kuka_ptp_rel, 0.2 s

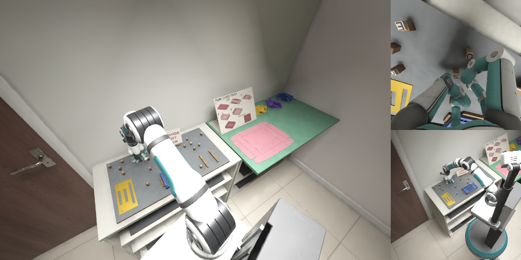R joints 4 54 80 0 46 130, 689 -47 44, 0 0 -100, -70 -72 0, 33, tips 0 28 100, 25 -8 109, 11 15 146, -16 22 108, -17 -6 146. Torso joints 721. Base. Camera 1 126 854, 51 -53 -67, -72 -69 0

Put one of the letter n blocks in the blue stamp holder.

GRIP(30.0)
SET_middle({middle_x -4.9, middle_y -6.0, middle_z -1.0})
SET_little({little_x 7.6, little_y 3.0, little_z -1.1})
